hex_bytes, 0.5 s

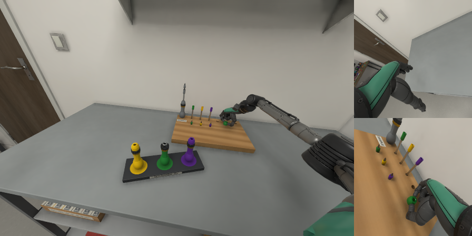R 323 392 609, 0 100 1, -45 -1 89, 11, tips 17 28 107, 18 64 108, 6 44 71, -10 40 62, -21 39 56. L -461 147 206, 0 100 0, 35 0 -94, 96, tips 15 12 123, 21 -106 124, 4 -106 125, -13 -107 122, -28 -104 102. Base. Head -20 23. Camera 434, 3 51 86, 100 -5 0

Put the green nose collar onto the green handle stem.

D056F76417FA818772FFF7F680580E8008008008008017C38028097C77F68077DD800800800800800800000800800800800800800800800800800800800800800800800800800800800
